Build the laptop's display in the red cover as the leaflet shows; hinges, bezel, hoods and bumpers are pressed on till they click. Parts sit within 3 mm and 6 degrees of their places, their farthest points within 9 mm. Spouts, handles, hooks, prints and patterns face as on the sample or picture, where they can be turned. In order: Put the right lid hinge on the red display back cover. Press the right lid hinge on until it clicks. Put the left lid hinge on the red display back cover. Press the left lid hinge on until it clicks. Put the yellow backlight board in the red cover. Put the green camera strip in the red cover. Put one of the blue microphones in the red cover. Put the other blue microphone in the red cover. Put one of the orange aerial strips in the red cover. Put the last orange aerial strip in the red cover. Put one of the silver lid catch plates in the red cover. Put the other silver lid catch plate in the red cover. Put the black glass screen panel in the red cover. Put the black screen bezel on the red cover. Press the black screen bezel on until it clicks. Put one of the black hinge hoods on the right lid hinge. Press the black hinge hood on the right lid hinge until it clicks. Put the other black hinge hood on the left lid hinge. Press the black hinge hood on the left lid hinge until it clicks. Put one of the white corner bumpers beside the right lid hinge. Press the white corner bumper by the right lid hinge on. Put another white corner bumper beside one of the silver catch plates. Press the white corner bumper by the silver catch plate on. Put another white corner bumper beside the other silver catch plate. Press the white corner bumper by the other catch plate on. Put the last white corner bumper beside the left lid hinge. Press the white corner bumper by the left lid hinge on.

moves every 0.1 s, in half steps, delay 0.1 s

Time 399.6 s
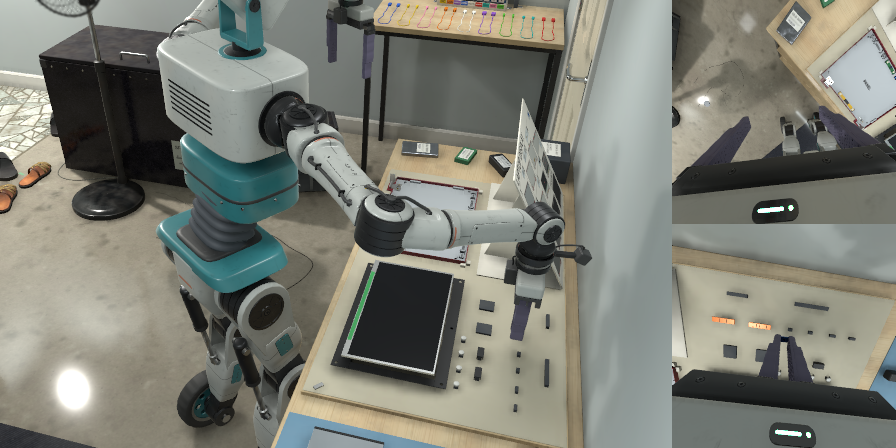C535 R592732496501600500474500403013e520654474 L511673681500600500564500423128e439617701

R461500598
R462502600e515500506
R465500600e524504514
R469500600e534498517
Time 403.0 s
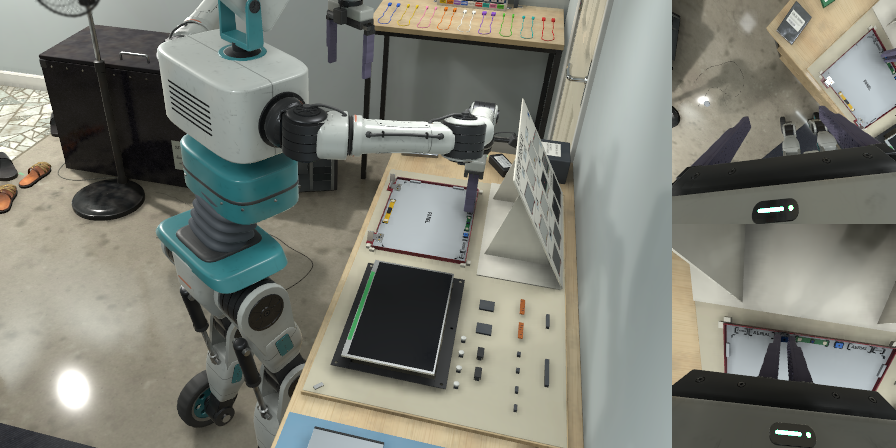C535 R590742618500600500474500403013e564654550 L511673681500600500564500424128e439618701

R500508500
R500504500
R500502500500500500510
R500500500500500500503
hold
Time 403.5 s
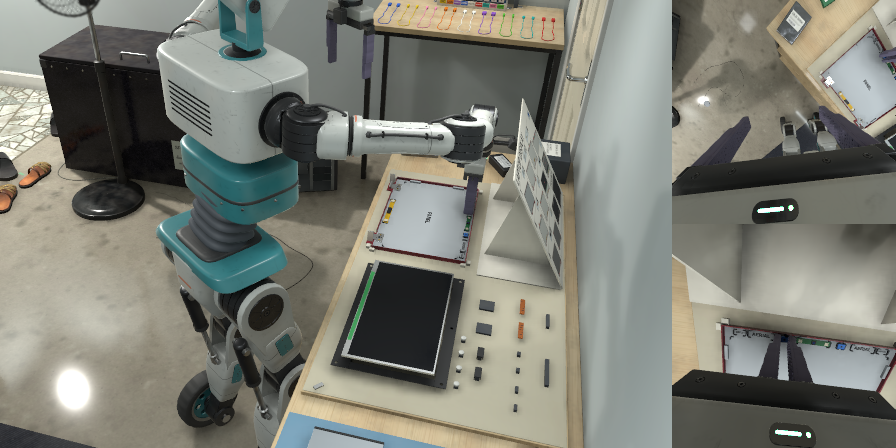C535 R590744618500600500473500404013e564655550 L511673681500600500564500424128e439618701

hold
hold
hold
hold
R500484500e501486498
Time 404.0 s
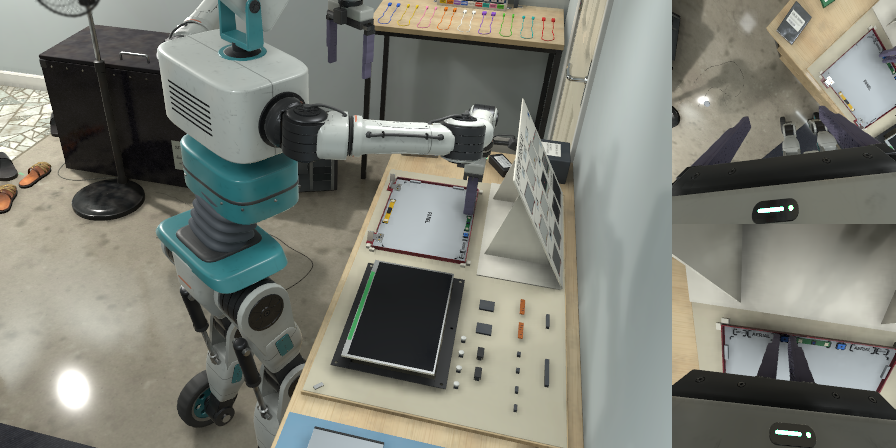C535 R590744618500600500473500404016e564655550 L511673681500600500564500423128e439618701

R499464497e502478492
R496442482e503468474
R491436463499500502540
R484458434500500500540
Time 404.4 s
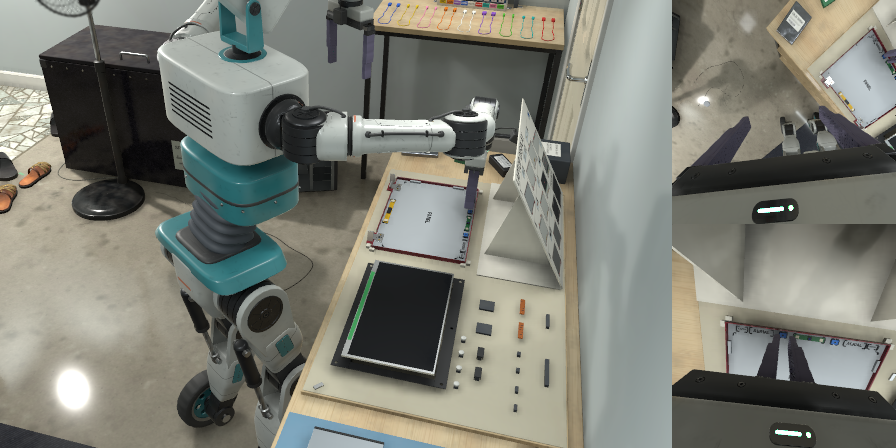C535 R589736616500600500473500404016e564651548 L511673682500600500564500423128e439618701

R478488408500500500540
R479498399499500502538
R477500398
R474500399
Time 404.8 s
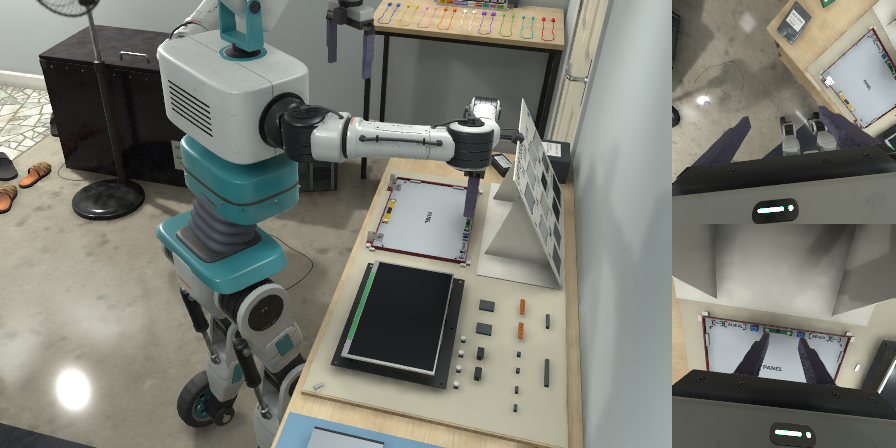C535 R586731598500600500473500404056e563648528 L511673681500600500564500423128e439618701

R477500398
R477500398
R477502398
R476502399
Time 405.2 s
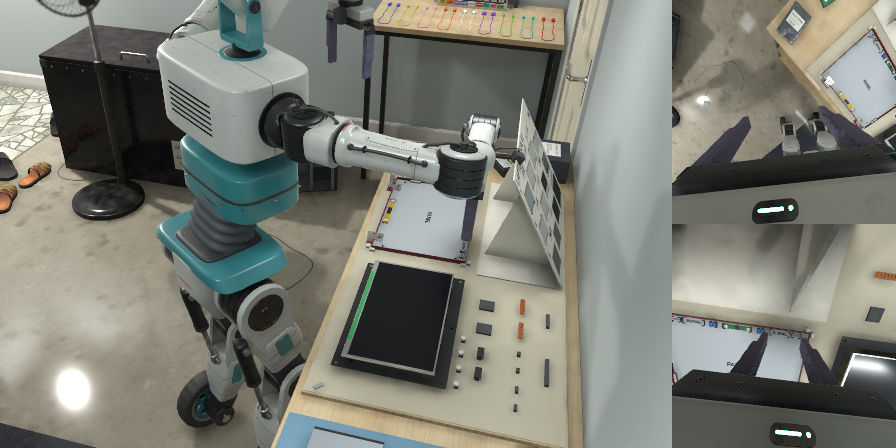C535 R581731575500600500473500404060e554649506 L511673681500600500564500424128e439618701

R477500398
R477500398
R479500399
R491500397
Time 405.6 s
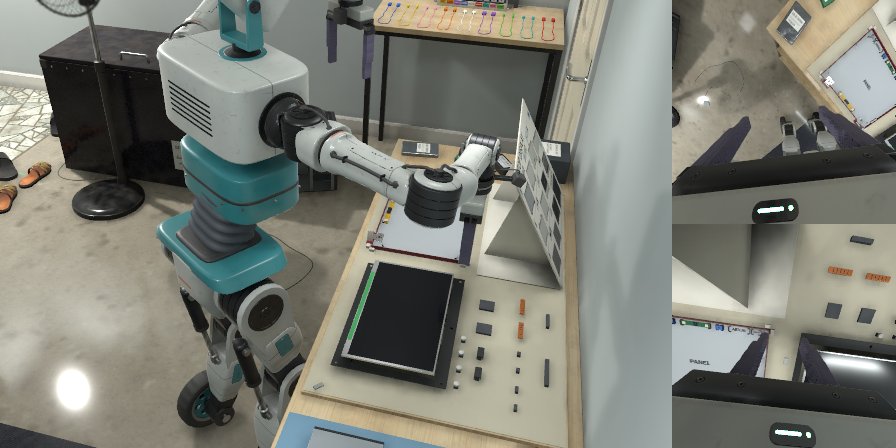C535 R576731553500600500473500404060e540651487 L511673681500600500564500423128e439618701

R505500397
R523500401e448512471
R543500407
R559502416
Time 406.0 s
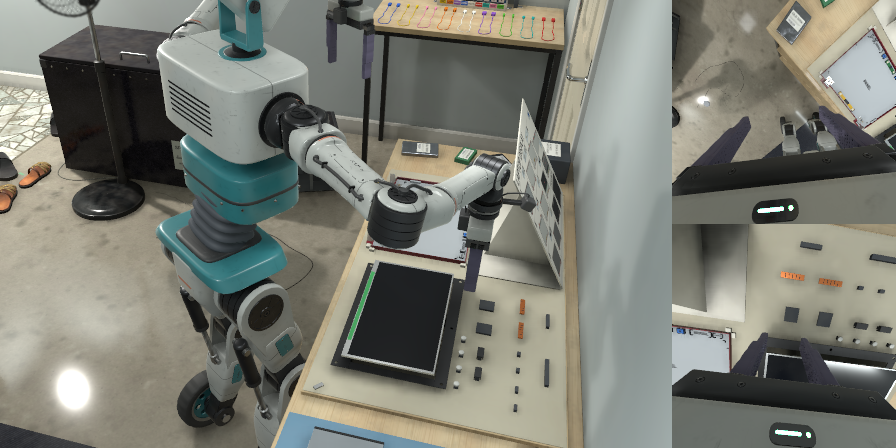C535 R577731530500600500473500404060e525653477 L510673681500600500564500423128e439618701

R565504422
R567508430
R563516441
R546526464
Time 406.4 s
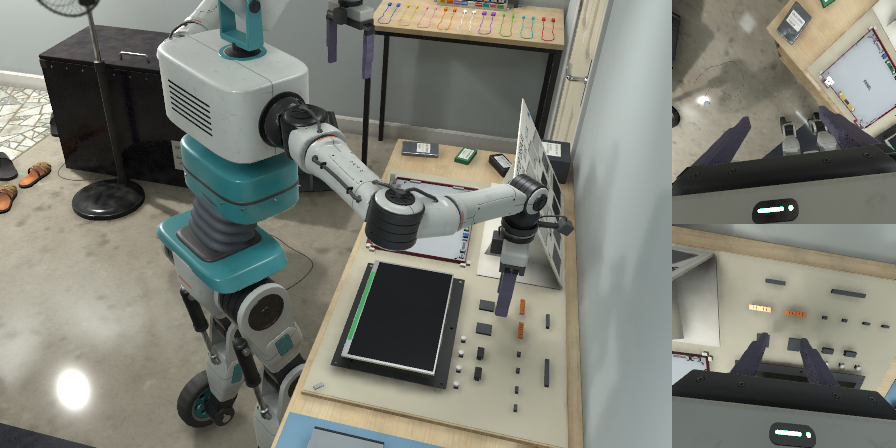C535 R590731512499600500473500404060e526652477 L511673681500600500564500424128e439618701

R526530482
R513522493
R505512498
R503506499
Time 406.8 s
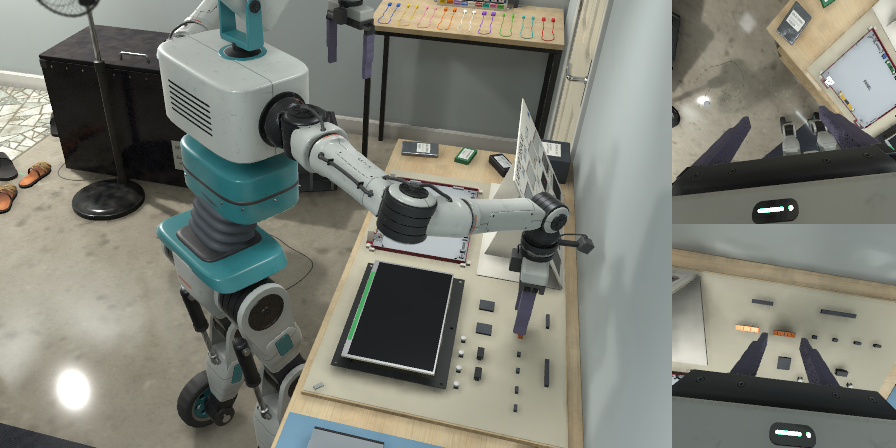C535 R597737507499600500473500404060e530652480 L511673681500600500564500424128e439618701

R502504501
hold
hold
hold
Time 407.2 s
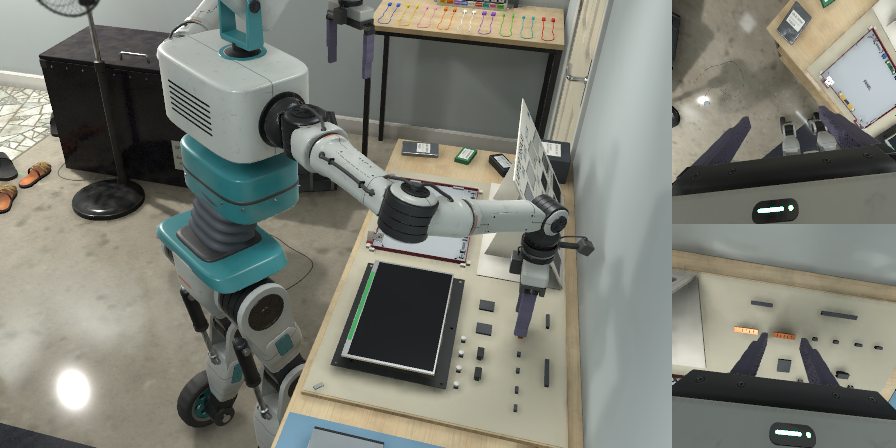C535 R598738507500600500473500404060e530652480 L511673681500600500564500424128e439618701

R500512500
R500524500
R499524502
R499518502
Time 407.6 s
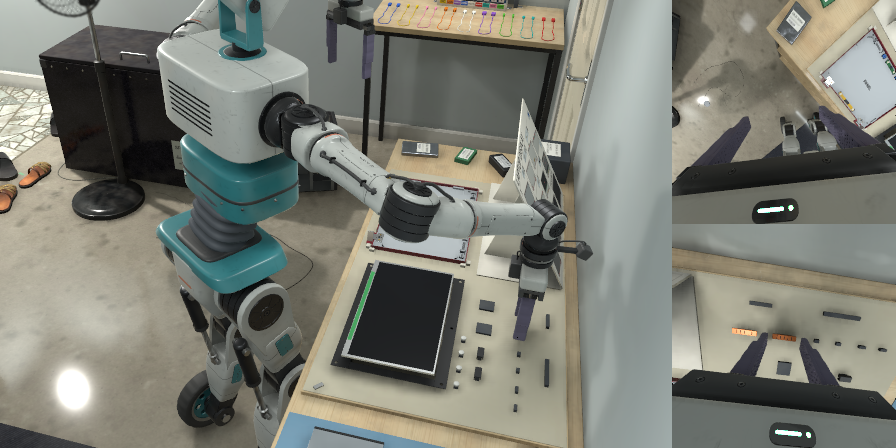C535 R598741507500600500473500404060e531651481 L511673681500600500564500423128e439618701

R500510500
hold
hold
R500500500501500498481
hold
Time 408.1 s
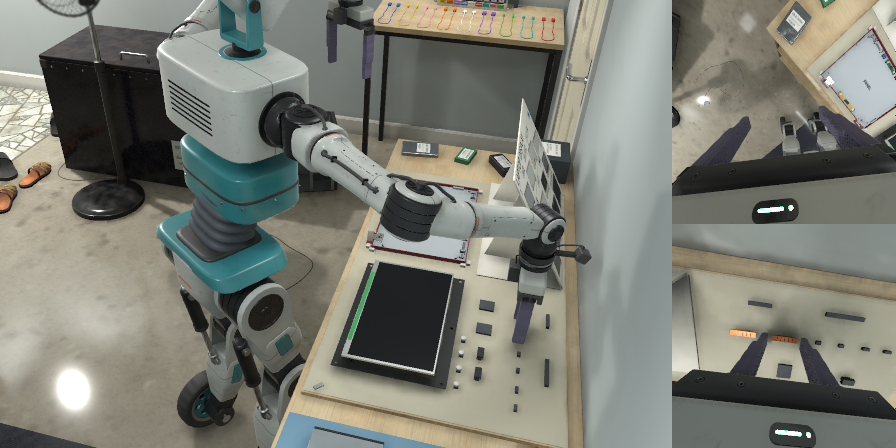C535 R598743507500600500473500404060e532651481 L511673681500600500564500423128e439618701

hold
hold
hold
hold
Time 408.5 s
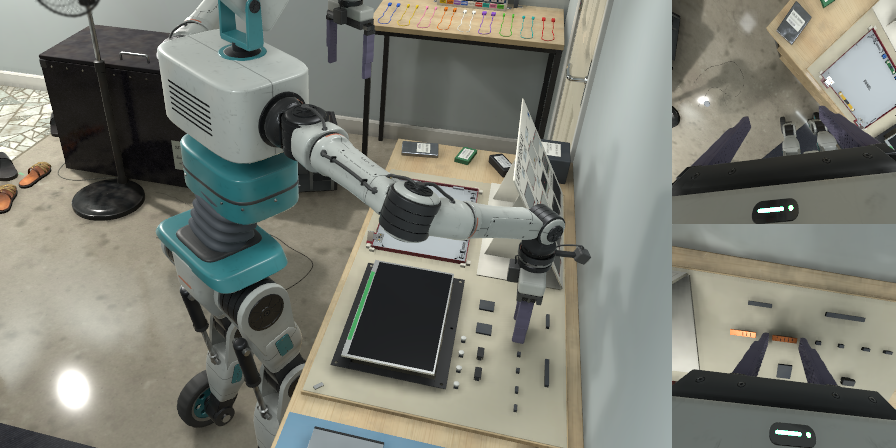C535 R598743507500600500473500404045e531651481 L511673681500600500564500423128e439618701

hold
hold
R500482500
R498462503e489510496
R487446515e482508488
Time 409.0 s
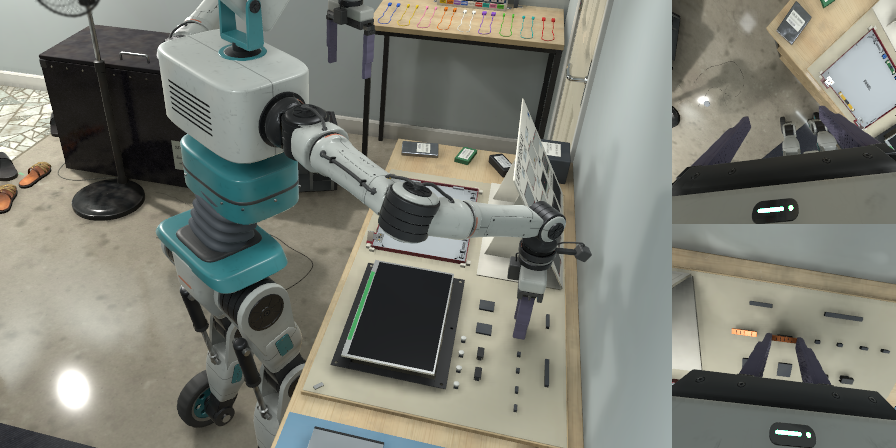C535 R598740507500600500473500404045e531651480 L511673681500600500564500423128e439618701

R475442532e484502488
R456462553e484502491
R443488573e490502494
R440500583
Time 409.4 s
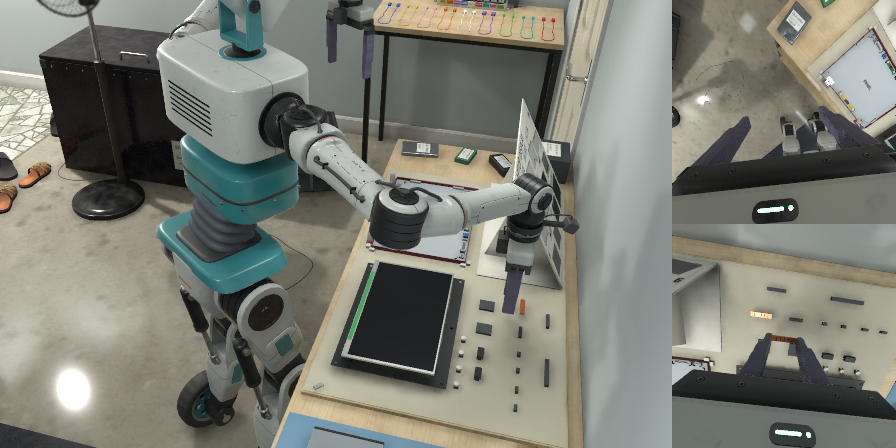C535 R590731517501600500473500404045e527653478 L511673681500600500564500423128e439618701

R442502587
R454500591
R464500597
R477500599
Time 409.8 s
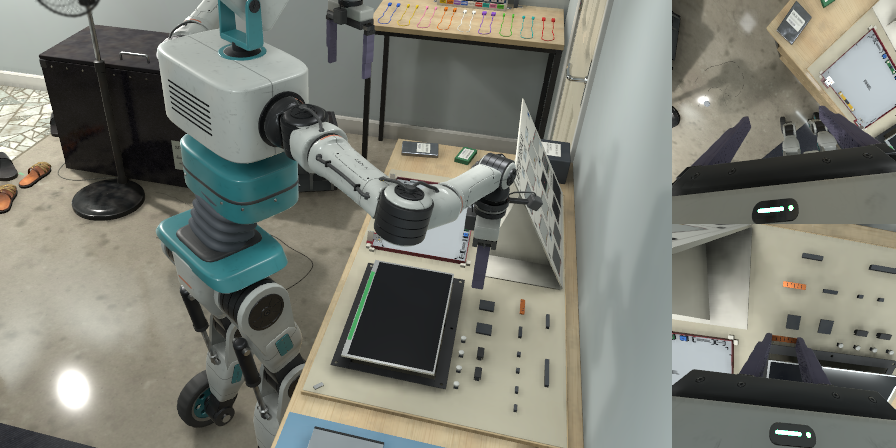C535 R579731536501600500473500404045e529652479 L510673681500600500564500424128e439618701

R485500600
R495500603
R500500603
R502500602
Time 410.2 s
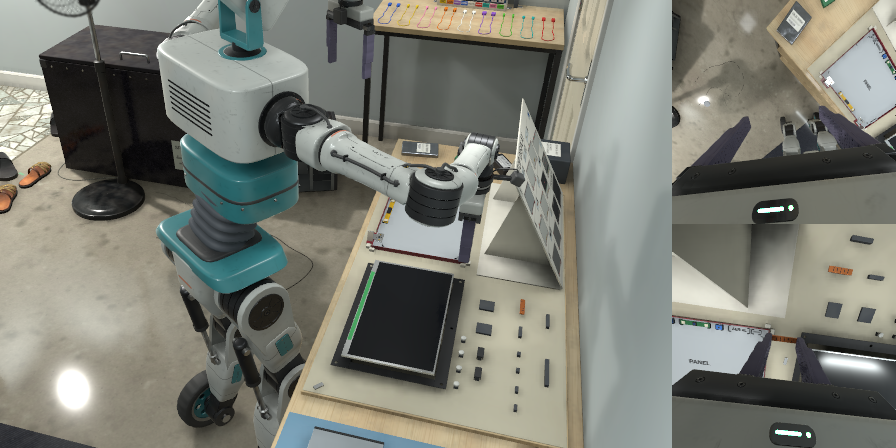C535 R576731559500600500473500404045e542650490 L511673681500600500564500423128e439618701

R503504600e559488579 Le500502500
R509520586
R517534564
R515540534
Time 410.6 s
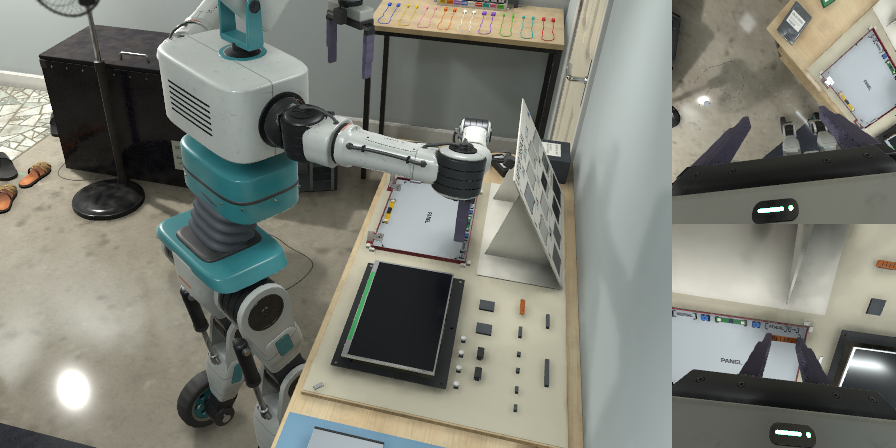C535 R577734579500600500473500404045e555648507 L511673682500600500564500424128e439618701

R512534507
R508522498
R504512497
R503506499
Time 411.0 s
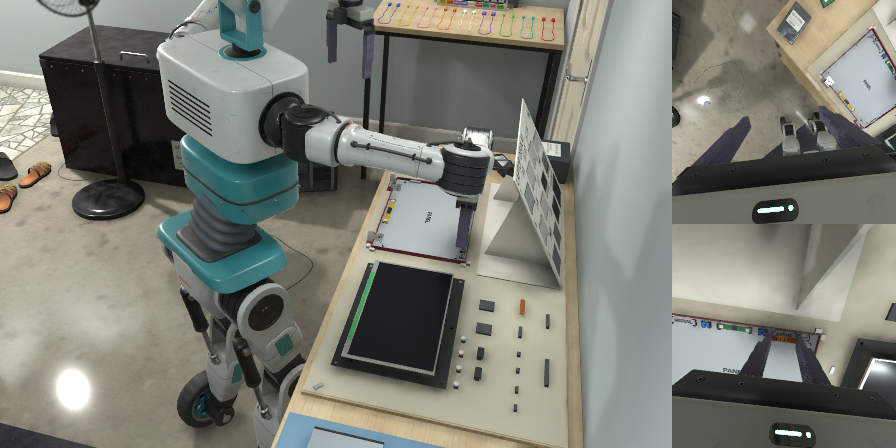C535 R579740581500600500473500404045e558650513 L511673681500600500564500423128e439618701

R503504499
hold
hold
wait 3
R501506498
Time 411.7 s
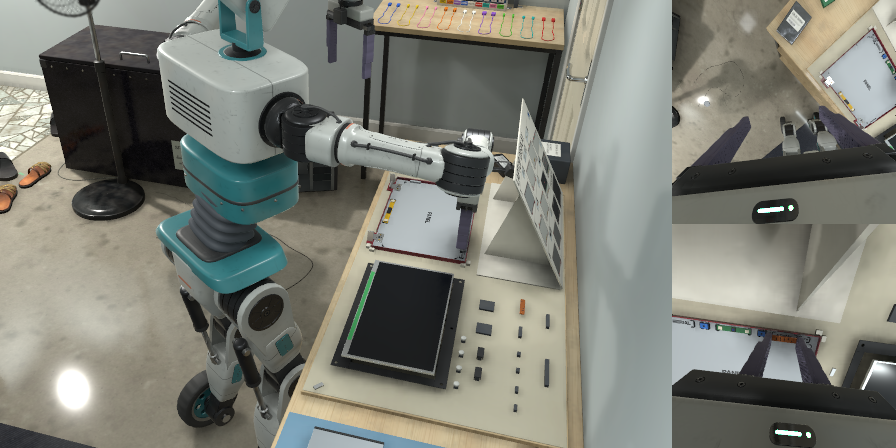C535 R580741581500600500473500404045e558650513 L511673681500600500564500424128e439618701

R501512498499498502500
R500514500
R500510500500500500500
hold
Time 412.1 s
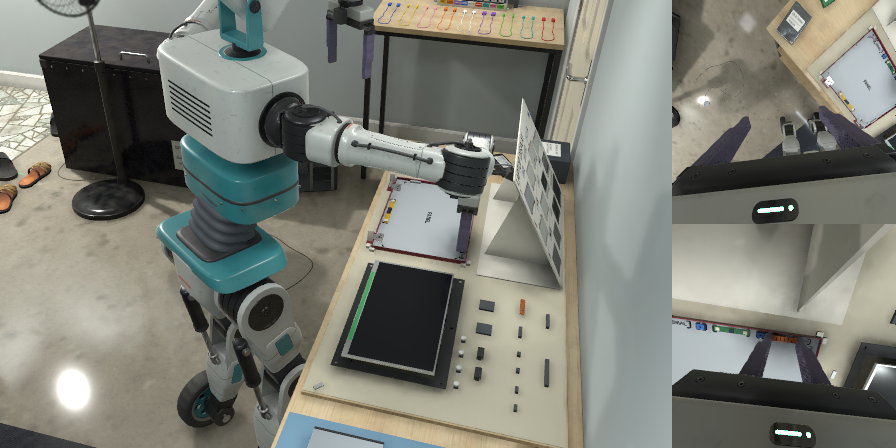C535 R580743581500600500474500403045e558651514 L511673681500600500564500424128e439618701

R498502499500500500510
hold
hold
hold
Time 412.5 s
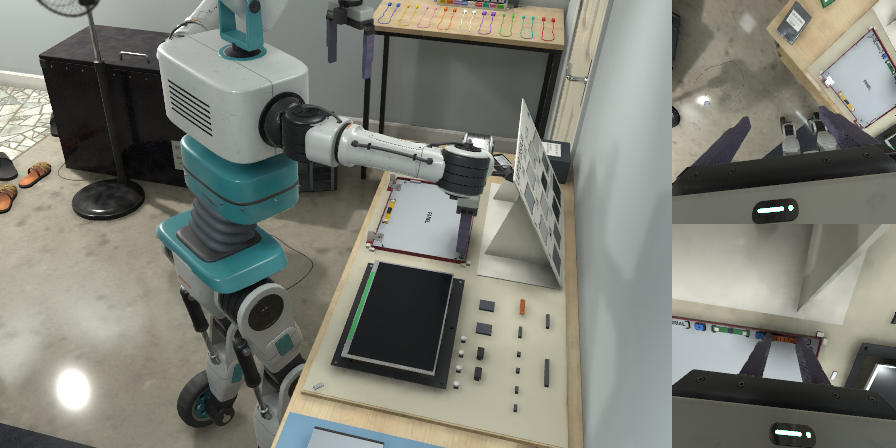C535 R580744581500600500474500403049e558651514 L511673681500600500564500424128e439618701

hold
R501500503500500500492
hold
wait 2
R500484500
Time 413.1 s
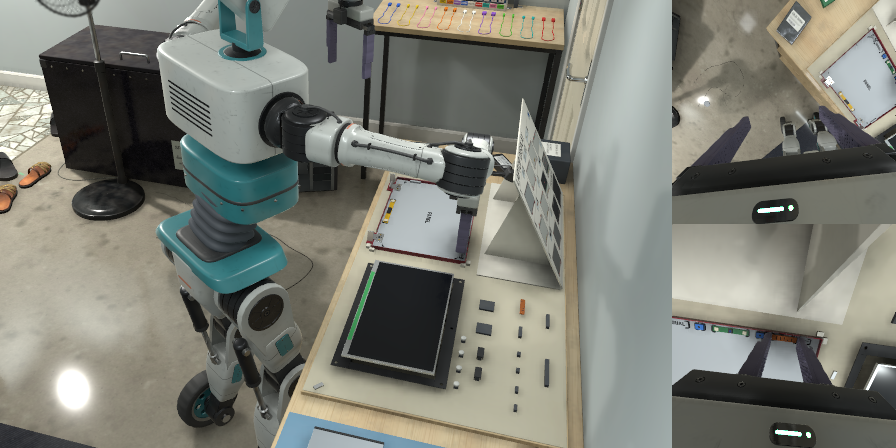C535 R580744581500600500474500403047e558651514 L511673681500600500564500423128e439618701

R500462496
R496442482
R492436461500500500513
R488458431
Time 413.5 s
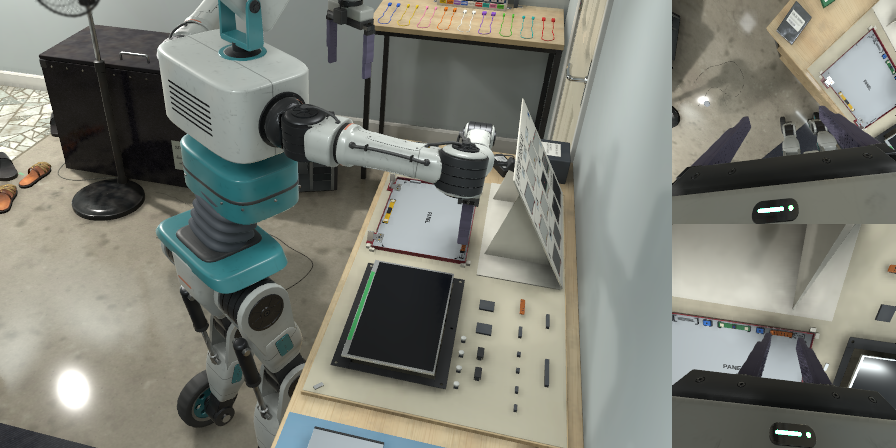C535 R579734578500600500474500403047e557649510 L511673682500600500564500423128e439618701

R482488405
R480500397
R480502397
R482500396
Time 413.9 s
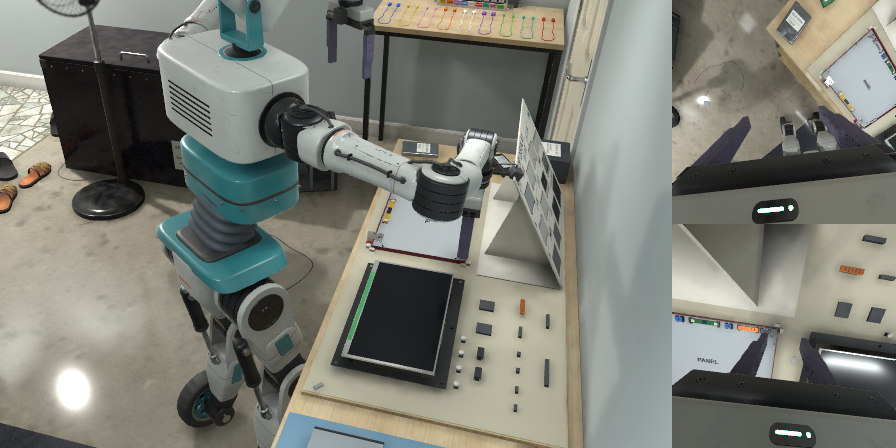C535 R576731558500600500474500403060e545650493 L511673681500600500564500423128e439618701

R490500396
R514500402e438512459
R542500413e466512479
R570502436
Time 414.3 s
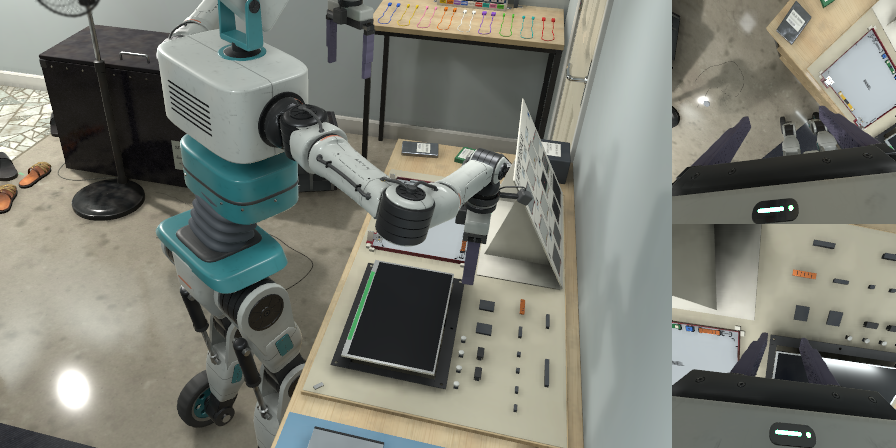C535 R577730536500600501474501403060e529652480 L510673681500600500564500423128e439618701

R591504457
R596508471
R587516480
R560524488
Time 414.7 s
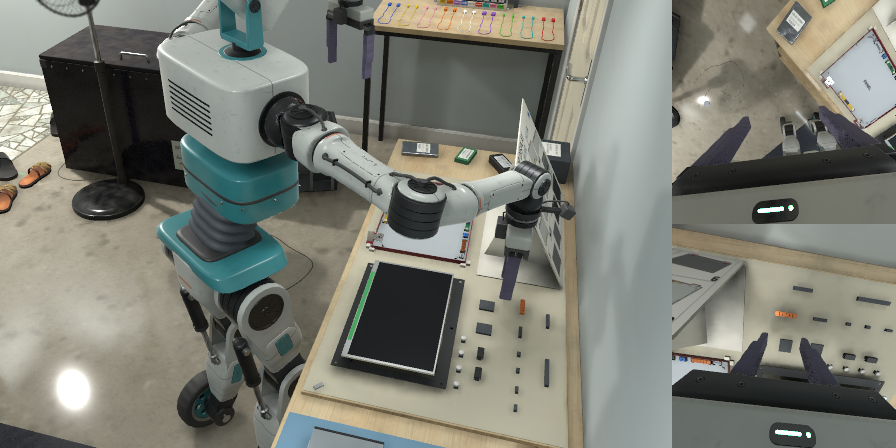C535 R596732527499600500474500403060e534651483 L511673681500600500564500424128e439618701

R533530494
R517524498
R507514499
R502508501
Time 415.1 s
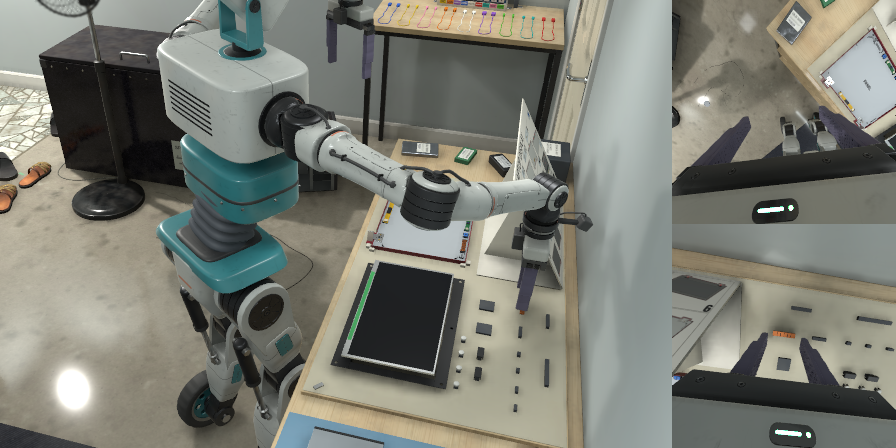C535 R603737525500600500474500403060e540651488 L511673681500600500564500424128e439618701

R502504501
hold
hold
hold
R500512500
